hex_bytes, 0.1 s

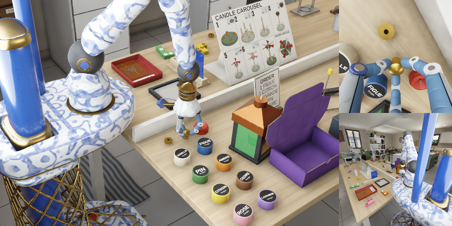R 76 1000 1236, 0 100 0, 54 0 84, 21, tips 0 -17 146, 16 10 145, -17 10 146. Base. Camera 1043, 1 60 80, 100 -2 0

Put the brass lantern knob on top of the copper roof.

7F48096FE7FD7FF691F4A800800800800800800800800800800800800
